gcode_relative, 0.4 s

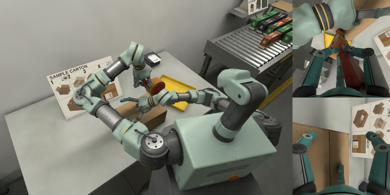R 444 231 171, 32 68 -65, 92 -7 38, 135, tips 0 -75 146, 65 38 147, -66 38 146. L 472 141 339, 14 -31 -94, 0 95 -31, 15, tips 0 18 144, 8 -7 145, -13 -13 145. Base. Camera -215 334 1015, 64 -19 -74, -21 -98 6

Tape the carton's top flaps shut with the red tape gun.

T1 G91 G1 X-39.0 Y-10.7 Z23.7 A0.0 B0.0 C0.0 S142.0
T1 M100 (thumb) 0.0 1.1 0.4
T1 M100 (middle) 1.3 -1.8 0.5
T2 G91 G1 X-5.9 Y14.4 Z-1.3 A-0.4 B-0.1 C0.0 S0.7
